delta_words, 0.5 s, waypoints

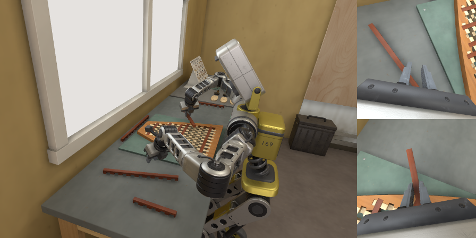R 109 588 1348, 0 84 54, 95 -16 25, 15. L -71 592 834, -32 86 40, 78 0 62, 25. Base. Camera 670, 3 42 91, 100 -8 0

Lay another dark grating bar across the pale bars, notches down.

R left 89 down 2 near 126 tipaway 1 cw 28 tipright 4 close 15 L right 16 down 5 near 171 tipnear 1 ccw 27
